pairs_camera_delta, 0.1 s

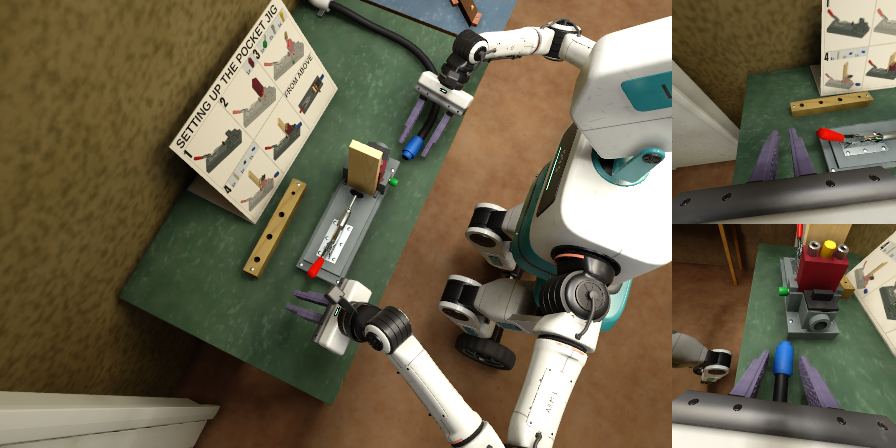R 194 -196 1307, -41 77 48, -81 -55 19, 54. L -79 158 1067, -64 -6 77, 43 -85 29, 19. Base. Camera 2015, 0 -32 -95

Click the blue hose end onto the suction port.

R: position x=-1 y=+1 z=+2 rotation rx=+0.0 ry=+0.0 rz=+0.1 | L: position x=+0 y=+0 z=+0 | base forward=+0 left=+0 turn_left=+0.0
